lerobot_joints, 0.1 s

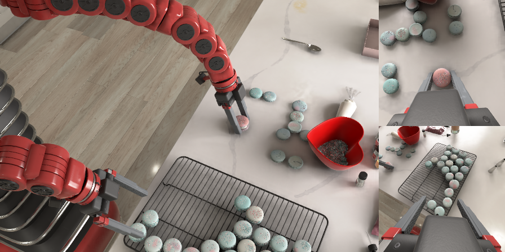R joints -2 13 28 25 74 -33 -1, 675 -186 156, 50 32 -81, 38 -92 -13, 80. L joints -29 33 27 -9 7 -14 -34, 747 241 15, 37 -2 -93, -6 -100 0, 44. Torso joints 781. Camera 991 -547 988, -30 57 -77, 90 43 -3
{"right_j1.pos": -2.0, "right_j2.pos": 12.7, "right_j3.pos": 27.8, "right_j4.pos": 25.0, "right_j5.pos": 74.4, "right_j6.pos": -32.7, "right_j7.pos": -1.4, "right_grip.pos": 100, "left_j1.pos": -28.8, "left_j2.pos": 32.7, "left_j3.pos": 27.2, "left_j4.pos": -8.8, "left_j5.pos": 6.5, "left_j6.pos": -13.5, "left_j7.pos": -34.4, "left_grip.pos": 54, "t1.pos": 781.4}

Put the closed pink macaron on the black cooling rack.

{"right_j1.pos": -2.0, "right_j2.pos": 12.7, "right_j3.pos": 27.8, "right_j4.pos": 25.0, "right_j5.pos": 74.4, "right_j6.pos": -32.7, "right_j7.pos": -1.4, "right_grip.pos": 100, "left_j1.pos": -29.0, "left_j2.pos": 32.8, "left_j3.pos": 27.4, "left_j4.pos": -8.8, "left_j5.pos": 6.2, "left_j6.pos": -13.6, "left_j7.pos": -34.3, "left_grip.pos": 51, "t1.pos": 781.4}
